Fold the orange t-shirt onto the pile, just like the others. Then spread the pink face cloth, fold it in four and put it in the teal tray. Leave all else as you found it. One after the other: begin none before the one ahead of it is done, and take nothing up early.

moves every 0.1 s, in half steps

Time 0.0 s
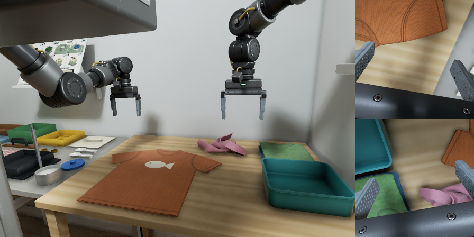C514 R557543417500600500404500529110e587447372 L445547475500600500404500529110e417511406

hold
L500498500
L502496504504500501500
L506490512509502501500
L512482518512506504500
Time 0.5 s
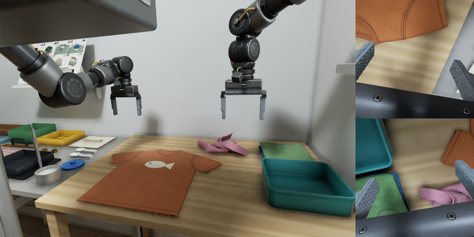C514 R557543417500600500404500529110e587447372 L446546476499600503404499529110e416511406

L520474524518508506500
L526468529524508505500
L532462530527512504500
L538458529530514506500
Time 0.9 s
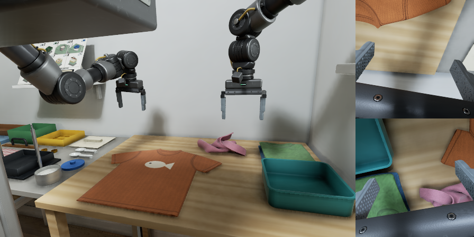C514 R557543417500600500404500529110e587447372 L451540482496598520407489535110e415509409

L546456528533516506500
L555456522535520503500
L562458512535526503500
L568462504537528504500
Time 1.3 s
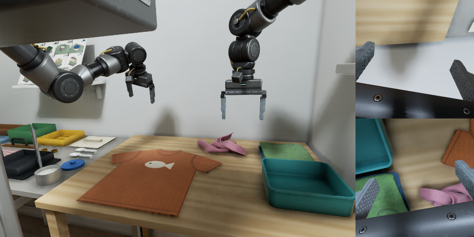C514 R557543417500600500404500529110e587447372 L463530487498589545414475544110e411506414

L572472492534532504500e484482526
L572484478529536504500e484480526
L571498462525538503500e479482522
L563516449521540505500e475484521
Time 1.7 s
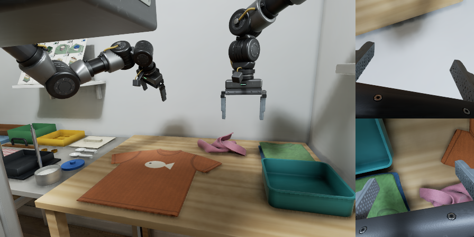C514 R557543417500600500404500529110e587447372 L479526482509576564428460557110e407502419

L556532435517544507500e472484522
L550542420510546507500e475482521
L543550401504550505500e477480523
L529560386497552505500e477478523
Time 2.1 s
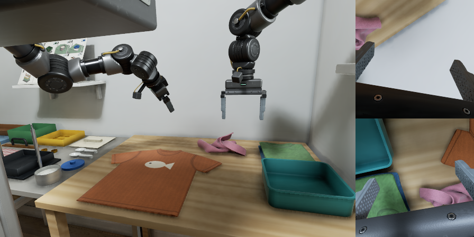C514 R557543417500600500404500529110e587447372 L491535465528571565453451574110e402498425

L509574374489554509500e475478521
L481582371482550514500e476476520
L451588372479544519500e476476520
L424590380475538524500e477476518
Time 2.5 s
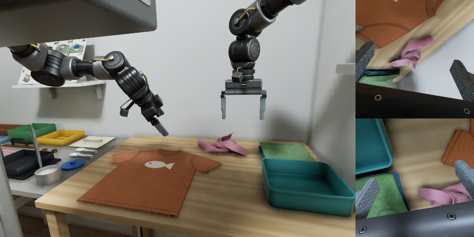C514 R557543417500600500404500529110e587447372 L487552437541580544489457589110e396493429

L402588386473532528500e477476518
L387576400474526530500e478476517
L377568410474522533500e480478515
L374556422475518531500e481478513
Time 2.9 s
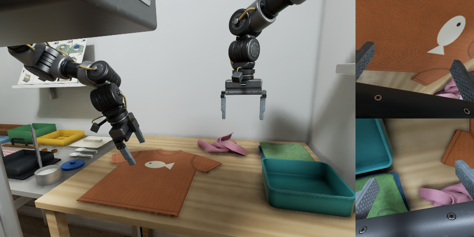C514 R557543417500600500404500529110e587447372 L463570414528594520516475596110e391488433

L379542436478514531500e484480513
L387530449482510529500e486484510
L402520458484506526500e490486507
L417514465487504522500e493488507
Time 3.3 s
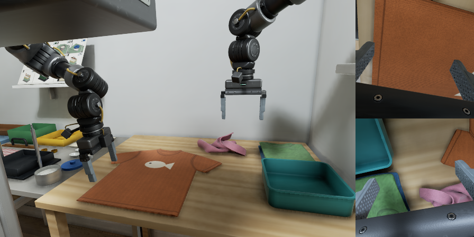C514 R557543417500600500404500529110e587447372 L438577402509599505527493596110e387484435

L437508475491504516500e494490505
L460504487495502511500e498494503
L483500493e500496503
hold
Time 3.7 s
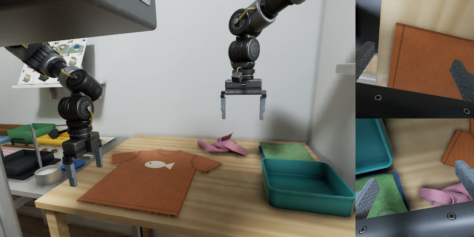C514 R557543417500600500404500529110e587447372 L428578398500600500529500596110e386483436

L500500500
hold
hold
R487500494500492500497 L501502498500500500497
R476500488500482500494 L501504498500500500494
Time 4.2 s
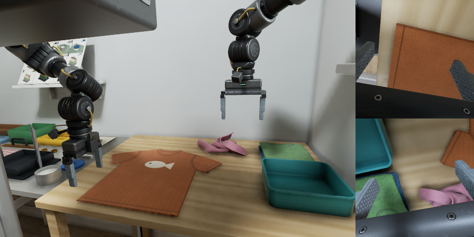C514 R556543416500600500403500526107e587447372 L428579398500600500529500596110e386483435

R472502485500478500500 L500506497
R468504482500478500496 L498506499500500500495
R465508480500476500500 L498506499
R462510481500472500495 L500506497500500500495
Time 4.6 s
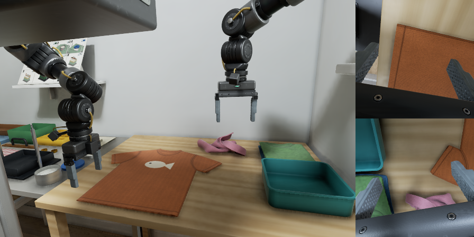C514 R549544412500600500400500509100e586448373 L428580398500600500529500596099e386484435

R461512479500470500500 L500508497
R459514475500470500495 L498508499500500500495
R457518474500468500500 L498508499
R455522473500466500495 L500508497500500500495
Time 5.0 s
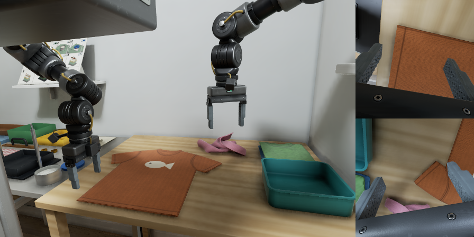C514 R540547407500600500401500485090e584451375 L428582398500600500529500596089e385485434

R455526470500466500500 L500510497
R453528469500466500495e478516521 L500510497500500500494
R452530468500466500500e475522521 L500510497
R452532468500464500494e474530519 L500508497500500500495
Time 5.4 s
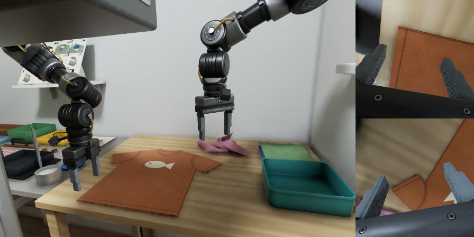C514 R530553401500600500409501460080e579456380 L428584397500600500529500596078e385487433

R453536466499464502500e470534518 L500508497
R451538465499464502495 L500510497500500500495
R453540466500464500500 L498510496
R454540468500466500495 L498510496500500500495
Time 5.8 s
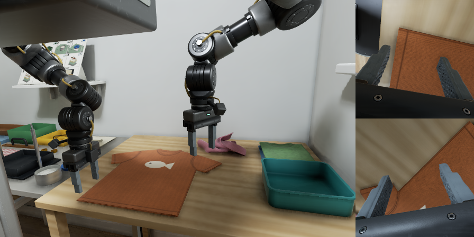C514 R519562393500600500423500436069e572464384 L428586396500600500529500596068e385488433

R454542465500466500500 L500510497
R456542466500466500496 L500508497500500500495
R456540469500468500500 L500508497
R459540468500470500495 L498508499500500500496
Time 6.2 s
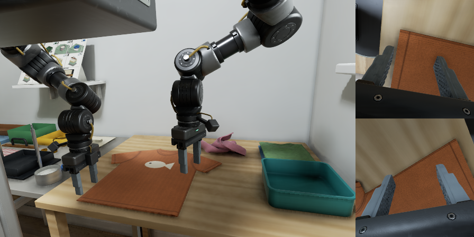C514 R509571386500600500442500418060e563473386 L428588396500600500529500596058e385490432

R462544468500472500500 L498508499
R465548470500476500496e463540501 L500508497500500500496
R466550471502478501500e464538499 L500506497
R468552472502478501497e466542493 L500506497500500500497
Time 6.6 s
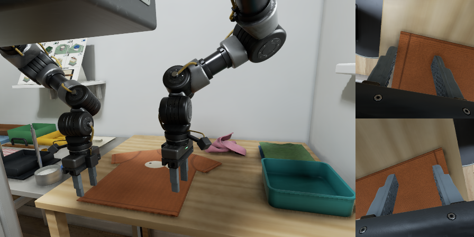C514 R501582379500600500460500409051e555483387 L427590395500600500529500596050e385491431

R471550475500480500500 L498506499
R475544477500482500500 L500504500
R485526487 L500502500
R495508497
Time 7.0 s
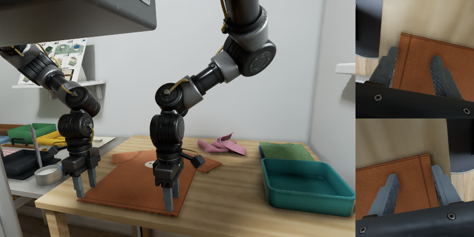C514 R496591375500600500471500404048e549490385 L427591395500600500529500596047e385491430

R500500500500500500500
hold
R500500500
R500502500 L500502500
R500504500 L500504500
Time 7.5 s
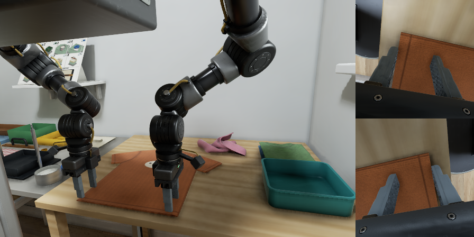C514 R495591375500600500471500404048e549490385 L427591395500600500529500596047e385491430

R501504498 L500504500
R501504498 L500504500
R500504500 L501504498
R500504500 L500506497
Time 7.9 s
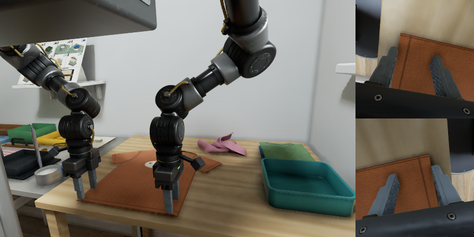C514 R496592375500600500471500404048e549491384 L427592395500600500528500596047e385492430

R500504500 L498506499
R500506500
L500504500
R500504500 L500504500
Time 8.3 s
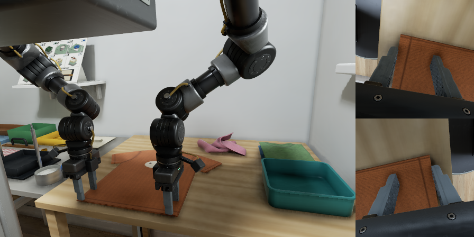C514 R496593375500600500471500404048e549491384 L427593395500600500529500596047e384493429

R500504500 L500504500
R501506498 L500504500
L500504500
R500504500 L500504500
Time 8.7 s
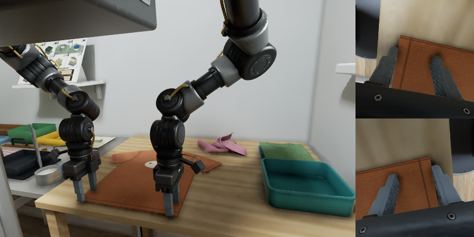C514 R496594375500600500471500404048e549492383 L427594395500600500529500596047e384493429

R500504500 L500504500
R498504499 L500504500
R500504500 L500504500
R500504500 L500506500
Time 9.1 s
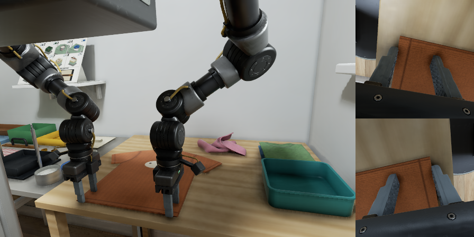C514 R496595375500600500471500404048e549493383 L427595395500600500529500596047e384494429

R500504500 L500506500
R500506500
hold
R500504500500500500492 L500504500500500500492
hold
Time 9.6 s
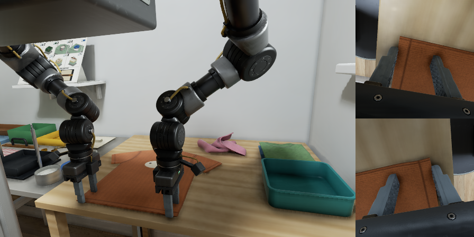C514 R496595375500600500471500404048e549493383 L427595395500600500529500596047e384494429

hold
hold
hold
hold
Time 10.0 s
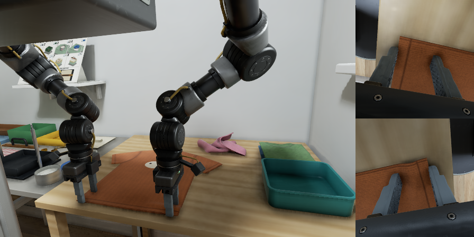C514 R495595375500600500471500404040e549493383 L427595395500600500529500596047e384494429

hold
L500504500500500500503
R502504501500500500496 L500504500500500500496
hold
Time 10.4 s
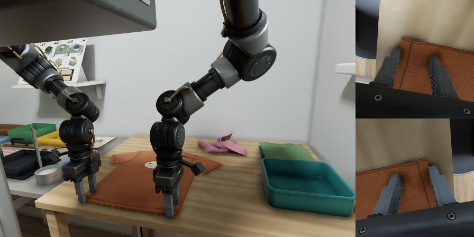C514 R495595375500600500471500404036e549493383 L427595395500600500529500596043e384494429

hold
hold
R502504501500500500493 L499504502500500500494
hold
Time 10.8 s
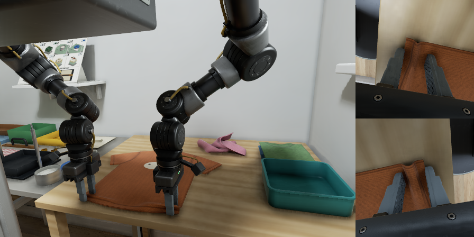C514 R495595375500600500472500404029e549493383 L427595395500600500529500596030e384494429

hold
hold
R502504501500500500496 L499506502500500500494
hold
R500504500501500498493 L499504502500500500495
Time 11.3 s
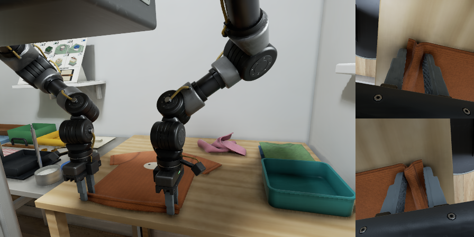C514 R496595375500600500472500404026e549493383 L427595395500600499529500596024e384494429

hold
R500504500500500500495 L499504502500500500494
hold
R502506501500500500495 L500504500500500500495
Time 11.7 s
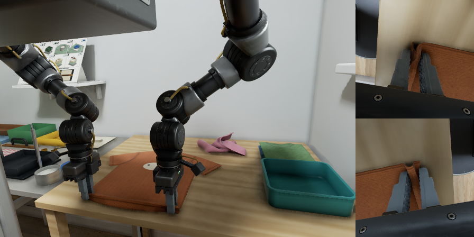C514 R495595374500600500472500404014e549493383 L427595395500600499529501596014e384494429

R500504503
R500504503500502500496 L499506502502500501497
hold
R502504501500500500500 L500504500
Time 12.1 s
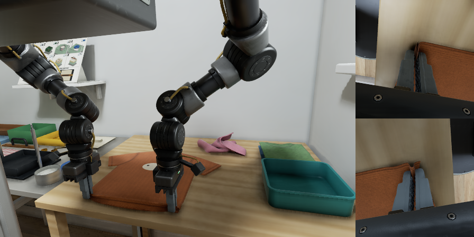C514 R495595375500600500471500404005e549493383 L427595395500600500529500596004e384494429

hold
hold
hold
hold
R502506501
hold
R502504501
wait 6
L499506502
hold
R502506501 L499504502
hold
hold
R502504501
hold
L499506502
hold
hold
R502506501 L499504502
hold
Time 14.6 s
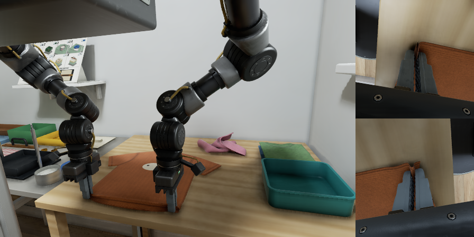C514 R495595375500600500472500404004e549493383 L427595395500600500529500596004e384494429

hold
R502504501 L500506500
hold
hold
L499504502
hold
hold
hold
R502506501 L499506502
hold
hold
R502504501
hold
L499504502
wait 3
L500506500
R502506501
hold
hold
R502504501
L499504502
hold
hold
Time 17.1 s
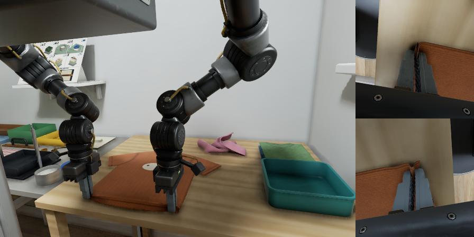C514 R495595375500600500472500404004e549493383 L427595395500600500529500596004e384494429

hold
L499506502
hold
R502506501
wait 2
R502494501 L499494502497500500500
R502484501497500500500 L500484503
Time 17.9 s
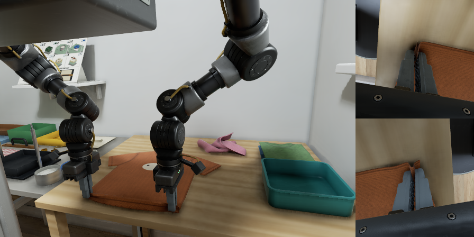C514 R496594375500600500472500404004e549493383 L427594395500600499529501596004e383494429

R500476503 L500476503496500502500
R499472502496500502500 L499472502
R499470502494500501500 L499470502496500502500
R499470502 L500468503496500502500
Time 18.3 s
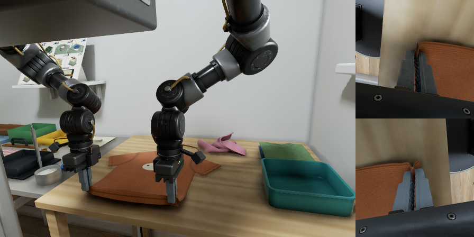C514 R496588375499600497472497404004e551489385 L427588396499600496528504596004e384490431

R499468502496500502500 L500468503494500501500
R499466504494500501500 L499468502494500501500
R498466503494500501500 L498466503496500502500
R497464500494500501500 L499464502496500502500
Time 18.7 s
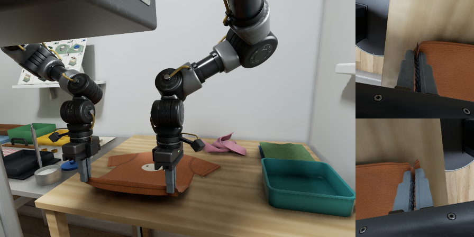C514 R495580376498600493472493404004e551484388 L427580396498600493529507596004e383486434

R500462500494500501500e502470518 L499462502494500501500
R499462502494500501500 L499462502494500501500e503470517
R499460502494500501500 L499460502493500503500
R497458500494500501500 L497460500493500503500
